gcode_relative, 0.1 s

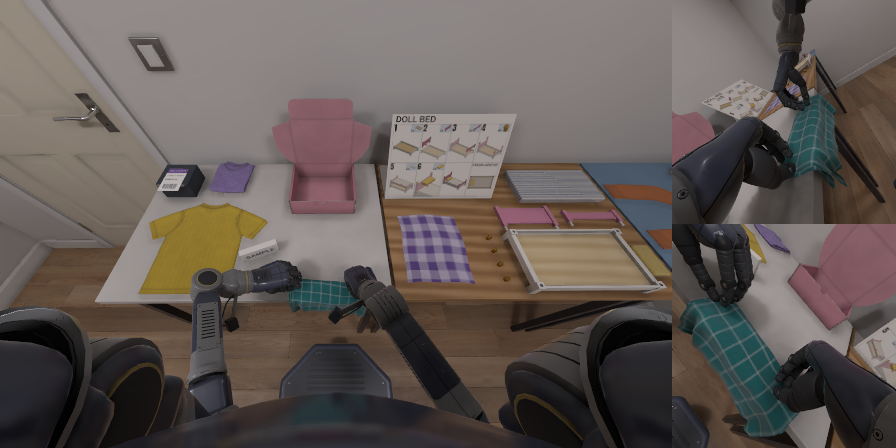R 326 -50 795, 0 0 -100, 94 34 0, 4, tips 16 37 124, 21 56 125, 4 56 125, -13 52 121, -28 54 109. L 337 127 800, 14 -39 -91, -30 86 -42, 6, tips 17 -36 124, 21 -57 125, 4 -57 125, -12 -58 122, -28 -60 110. Base. Head 0 56. Camera 100 0 1486, 56 0 -83, 0 -100 0

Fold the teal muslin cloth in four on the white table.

T1 G91 G1 X3.6 Y-0.8 Z0.2 A-0.2 B-0.1 C0.3 S4.3
T1 M100 (middle) 0.0 -1.1 0.5
T1 M100 (ring) 0.0 -1.2 0.0
T2 G91 G1 X3.3 Y-0.2 Z0.2 A0.0 B0.0 C0.0 S11.5
